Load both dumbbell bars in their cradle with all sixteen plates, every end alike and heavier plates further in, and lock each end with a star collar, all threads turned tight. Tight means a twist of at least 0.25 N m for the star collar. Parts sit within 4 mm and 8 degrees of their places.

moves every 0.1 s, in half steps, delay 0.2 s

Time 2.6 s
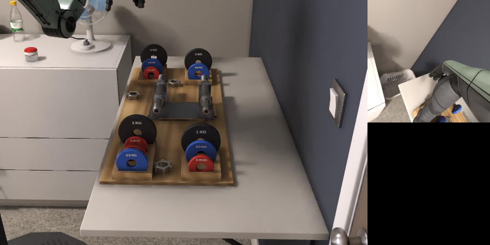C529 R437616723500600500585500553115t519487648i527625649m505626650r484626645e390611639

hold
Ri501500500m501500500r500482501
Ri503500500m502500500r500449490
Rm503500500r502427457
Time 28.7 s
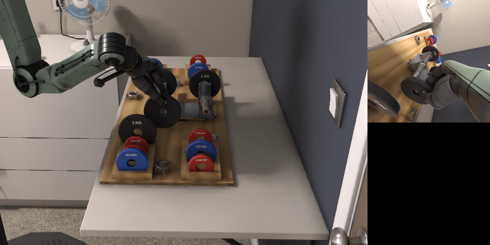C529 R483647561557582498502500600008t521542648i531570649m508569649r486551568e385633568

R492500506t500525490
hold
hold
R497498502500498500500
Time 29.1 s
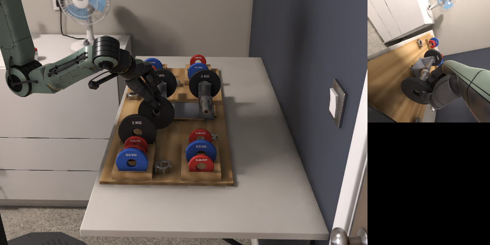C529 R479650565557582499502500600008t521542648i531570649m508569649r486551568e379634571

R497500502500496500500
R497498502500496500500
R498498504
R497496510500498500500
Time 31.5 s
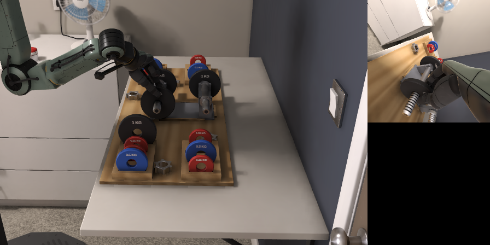C529 R479651585557582500499500600008t519542648i530569649m508569649r486551568e375635575

R501500502t500499500i500499500m500499500
Ri500501500m500501500
R500498500
R500498500t500501500i500502500m500502500
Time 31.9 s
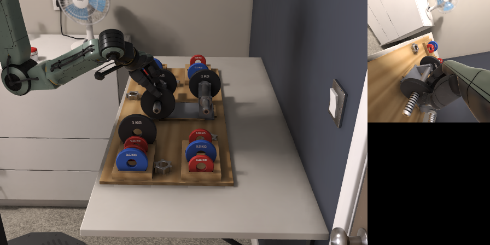C529 R479651585557582501499500600010t519540648i530569649m508569649r486551568e375635575

R500494500t500500499
R500484500t500496499i500505500m500505500r500500501
R498474501t500492499i500509500m500509500r500498506
R499464498t500492500m500509500r500499506
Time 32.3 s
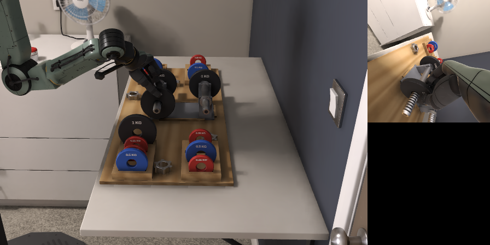C529 R479651585557582501499500600013t520538649i530571649m508571650r486551568e375635575

R498458494t500496501i500505501r500499507
R491460476501500494500r500499506
R484466454500502490500r500499505
R475478430500502487500r500499503
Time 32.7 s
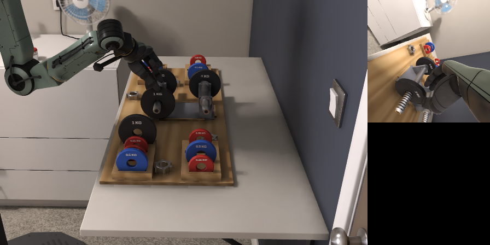C529 R479643585557582501499500600030t519531648i530580649m508580650r486550574e378635574

R470490411500502484500
R468504402499502483500r500500501
R468516402499502483500
R471526406499504486500
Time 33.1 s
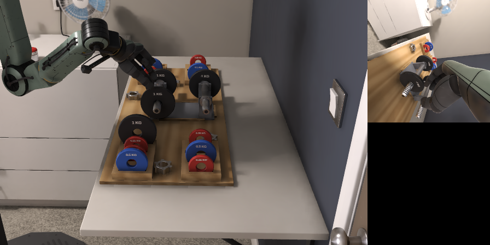C529 R474637570565576501499500600030t520531649i530580650m508581650r486548579e375635573

R473534412499504486500
R480538429498502488500
R484540451498502494500
R493544475
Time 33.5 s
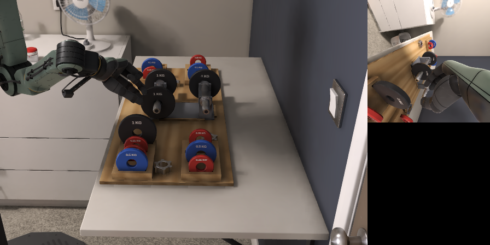C529 R468641552574568500501499600030t520531649i530580650m508581650r486549580e372635573

R499546493
R500538500
R498528501
R499514498
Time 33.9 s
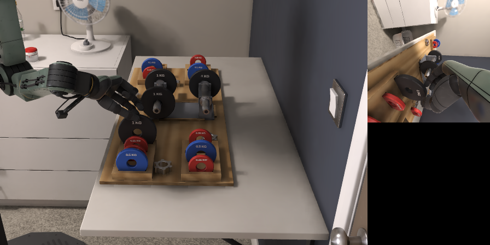C529 R466651542577564499501499600030t520531649i530580650m508581650r486549580e370635573

hold
hold
hold
Rt500503500i500498500m500499500
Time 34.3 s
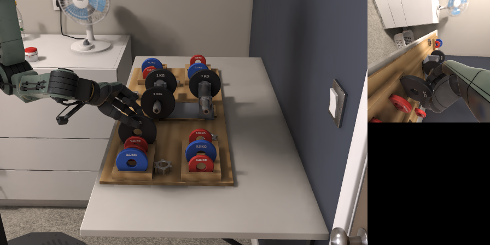C529 R466655542576564499502500600030t520531649i530580650m508581650r486549580e370635574

Rt500506500i500494500m500495500
hold
Rt500505500i500494500m500495500
Rt500505500i500494500m500495500
Rt500505500i500494500m500495500
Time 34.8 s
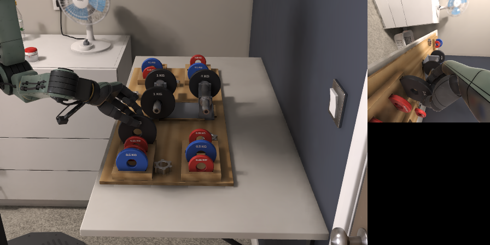C529 R466655542576564499502500600021t520536649i530575650m508577650r486549580e370635574

Rt500505500i500494500m500495500
Rt500500499i500499499m500495500
Rt500500499m500495500
Rt500508498i499494498m500498499
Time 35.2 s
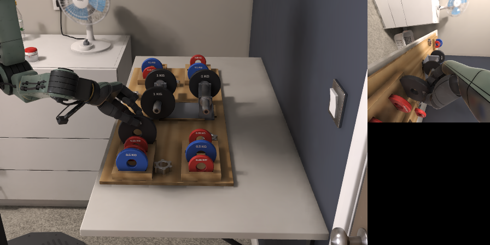C529 R466655542576564499502500600012t520540649i531570651m508571650r486549580e370635574

R500500500t502520494i499489497m499495496r500500497
Rt503529490i498485495m499490494
R500498500t503529489i497484494m499488494r500500496
R500488500r500500497
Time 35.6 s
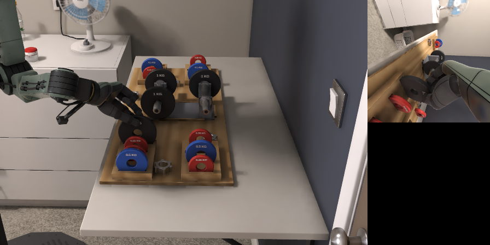C529 R466655542576564499502500600009t520541649i531569650m508570650r486549579e370635574

R500476500r500500497
R500458500i497483494r500500497
R502448503r500501497
R513446507
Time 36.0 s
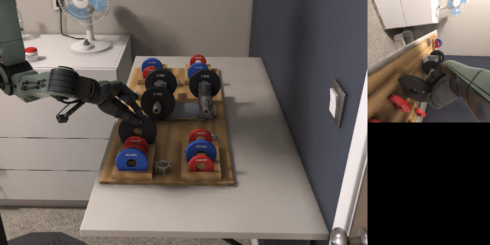C529 R466653542576565499502500600008t520542649i531569650m508569649r486549574e370635574

R531454514r500501497
R556468522
R576478531r500501497
R584488538
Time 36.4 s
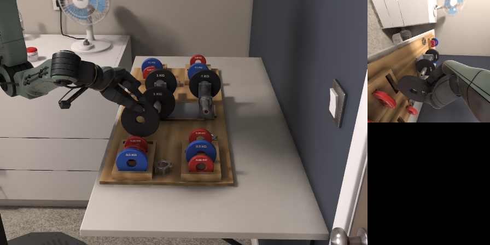C529 R470643544576565499502500600008t521542649i532569651m508569649r486550571e373635571

R587496538
R587502538
R585508537
R584516538
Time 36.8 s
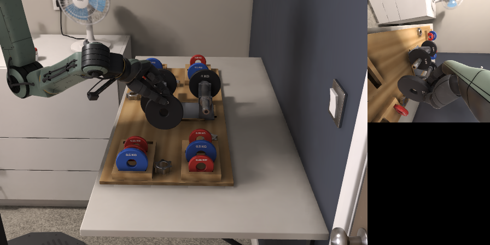C529 R488641552576565499502500600008t521542649i532569651m508569649r486551568e383633566

R581520538
R570522534
R557520526t501528489i495483493m499489495r500501499
R538512519
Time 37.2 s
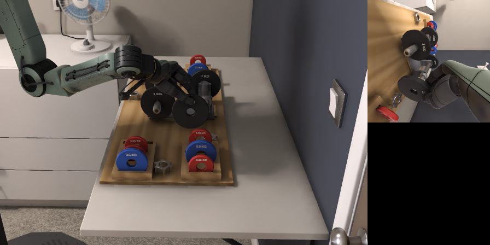C529 R508646560576565499502500600008t521542649i532569651m508569649r486551568e393631565

R520504509
R508500504
hold
R497494500
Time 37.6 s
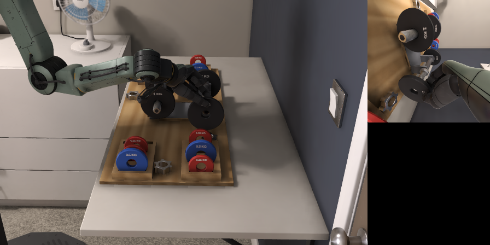C529 R518650565576565499502500600008t521542649i531569651m508569649r486552567e399629565

hold
hold
hold
hold
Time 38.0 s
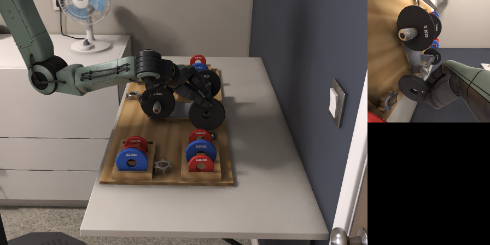C529 R519650565576565499502500600008t521542649i530569651m508569649r486552567e400629565

hold
R496494501
Rt500527489i497482492m500490495
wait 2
R495494507
R494496515
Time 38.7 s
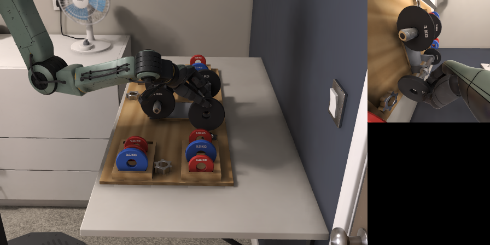C529 R519650565576565499502500600008t521542649i531568650m509569649r486552567e399629565

R496496524
R497494525
R497494525
R497496525
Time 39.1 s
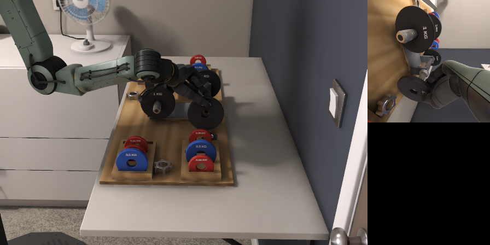C529 R518651568576565499502500600008t520542649i531568650m509569649r486552567e399630566

R497496515
R497496505
hold
hold
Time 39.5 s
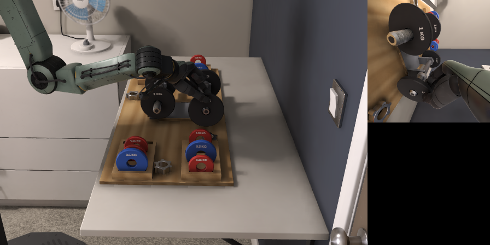C529 R518650572576565499502500600008t520542649i531568650m509569649r486552567e398630567

R497496512
R497496528
R496496544
R497496554
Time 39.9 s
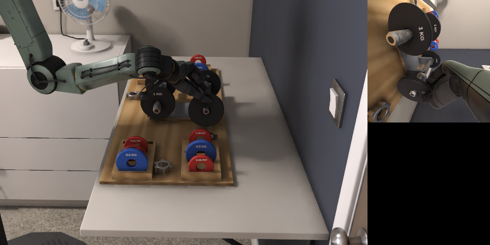C529 R518650573576565499502500600008t520541649i531568650m509569649r486552567e398630568

R496494549
R496494534
R497496518
R497496505
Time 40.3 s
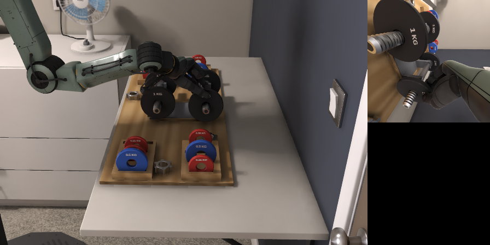C529 R518650582576565498502500600008t520541649i531567650m509569649r486552567e396631571

hold
hold
R500498500t501522493i498488496m499493497
Rt500508498i499496499m500498499
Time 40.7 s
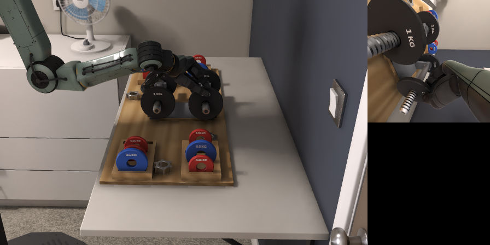C529 R518650585576565499502500600008t520541649i531567650m509569649r486552567e396631571

R497496500t500499500i500501500m500501500
R497496500
R498496501m500501500
R498496501t500500499i500501500m500501500
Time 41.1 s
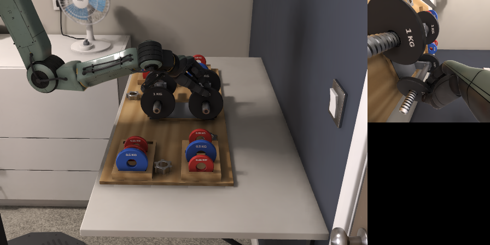C529 R519650585576564499502500600010t520539649i531568650m509570650r486552567e396631571

R498494501t500498500i500503500m500503500
R500494500t500495499i500508499m500507500r500499503
Rt500491499i500511499m500510500r500499506
Rt500491499i500512500m499511500r500499506
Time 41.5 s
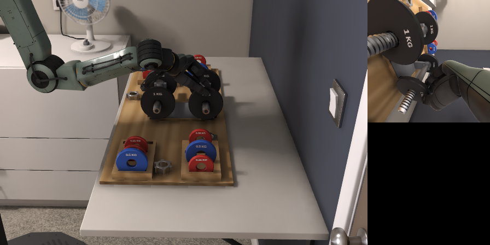C529 R518649585576564499502500600014t520537649i531570650m509571649r486552567e396631571

Rt500490500i500512500m499511500r500499507
Rt500491501i500511501m499511501r500499506
Rt500490500i500511500m500511500r500498505
Rt500489500i500511500m500511500
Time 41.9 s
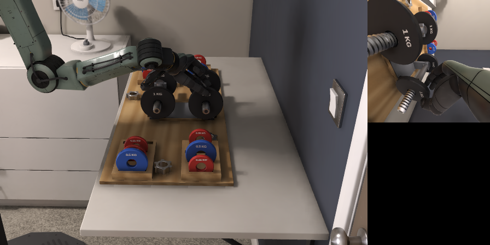C529 R518649585576565499502500600038t520527648i531584650m508584649r486550574e396631571

Rt500489500i500511500m500511500
R500502500t500488500i500511500m500511500
Rt500489500i500511500m500511500
R500500500t500489500i500511500m500511500
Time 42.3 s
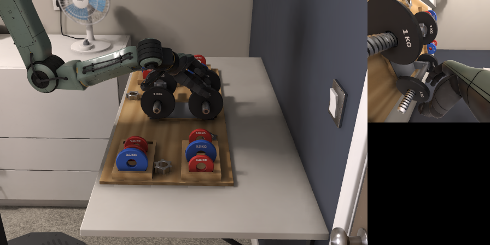C529 R518649585576565499502500600061t519516648i531596650m508597650r486548579e396631571

Rt500490500i500510500m500510500
hold
Ri499503500
Rt500497500i497503500m499487498
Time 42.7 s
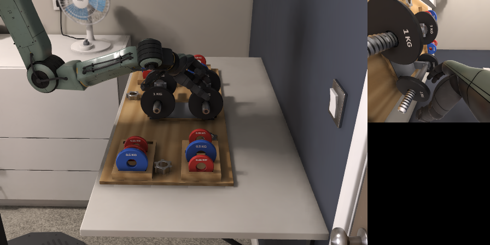C529 R519649585576565499502500600093t519500649i531612650m508612650r486548579e396631571

Rt500495500i494506500m498462486
Rt500492499i492508499m499444460
Rt500492499i492507498m500457450
Rm502478458
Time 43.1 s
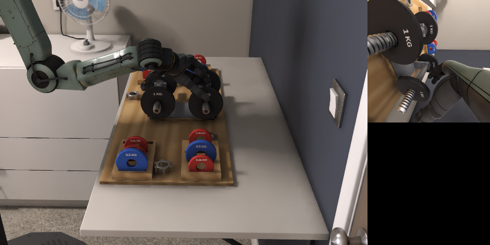C529 R519649584576565499502500600094t519495649i528619650m507598646r486548579e396631571

hold
Ri499500500m501498492
Rm500499497
R500498500t500502501i499492502
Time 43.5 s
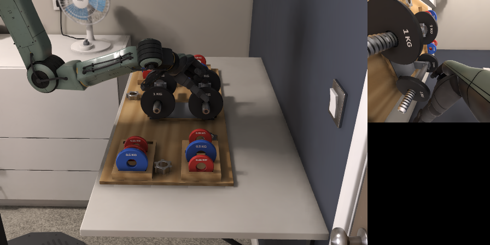C529 R519649584576565499502500600083t519487647i520625648m508553593r486548579e396631571

R500486500t500505502i500490502
R500474500t500508501
R500464497t500505501
R501460494500502500500t500505500
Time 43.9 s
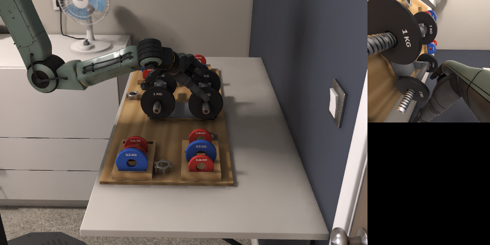C529 R519648584576565499502500600077t519489648i519618650m508552590r486548579e397631571

R500468490499510498500t500504501i500495501m500500499
R500480484499518498500t500500499i500500499m500501500
R500486477499526498500t500499500i500501500m500501500
R501486469499532498500t500507501i500495501m500500499r500500499
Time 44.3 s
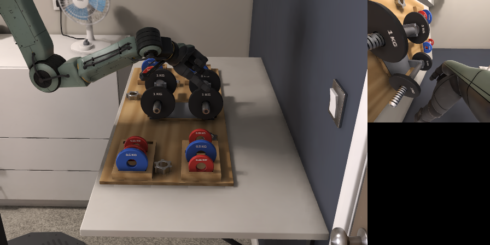C529 R519640583577564496505500600068t519496649i520614650m508552589r486548579e398630571

R499488463499536498500t500501500i500501500m500499500r500500501
R497494461499536498500
R499496460498536497500m500500501r500500501
R499498460498536497500
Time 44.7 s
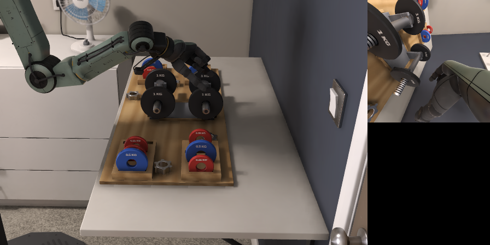C529 R519637576574564478528501596063t520500650i520611651m508553589r486548579e394632572

R499500460499536498500
R502500460496536498500
R502502460496536498500
R500504462499536498500
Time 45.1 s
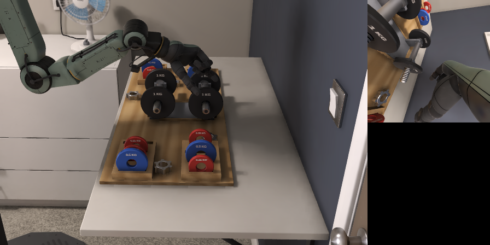C529 R518637565566563458553501585068t519497649i520615650m508552590r486548580e390633574

R500506459499538498500
R502508460496538498500
R502510460496536498500
R502512458497536500500
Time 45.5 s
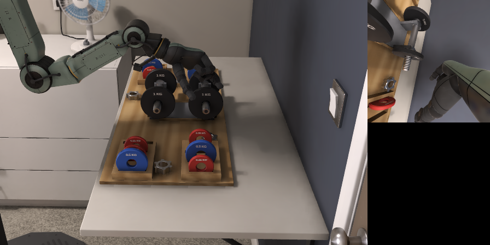C529 R518637555552561440575501566068t519497649i520615650m508552590r486548580e389633575

R502514455497536500500
R503518452498536497500
R502522448498536497500
R501528443497536500500
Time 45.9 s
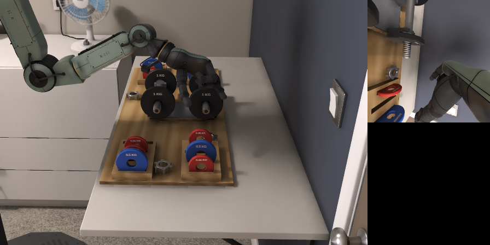C529 R517639547536560428589502546068t519497649i520615650m508552590r486548580e392632576

R500538439497536500500
R497548436497534500500
R493562434497530500500
R491574438499524498500
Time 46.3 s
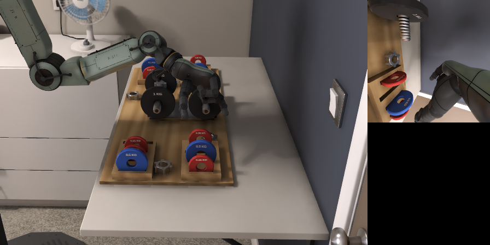C529 R517646532513558420599500516068t519497649i520615650m508552590r486548580e397631575

R493574459500512500500
R495566481
R498550494
R497534500
